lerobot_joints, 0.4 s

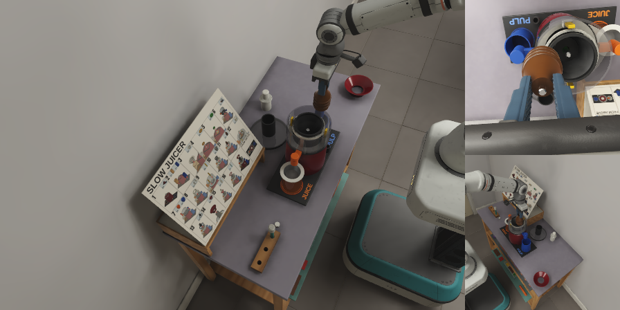R joints -5 11 109 0 60 7, 513 35 370, 0 -1 -100, 3 100 -1, 23. Torso joints 542. Camera 349 774 1177, 33 -43 -84, -89 -45 -12
{"j1.pos": -4.6, "j2.pos": 11.3, "j3.pos": 108.9, "j4.pos": -0.4, "j5.pos": 59.9, "j6.pos": 6.6, "grip.pos": 21, "t1.pos": 541.5}

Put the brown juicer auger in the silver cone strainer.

{"j1.pos": -10.4, "j2.pos": 15.6, "j3.pos": 106.0, "j4.pos": -0.1, "j5.pos": 58.4, "j6.pos": 12.2, "grip.pos": 12, "t1.pos": 541.6}
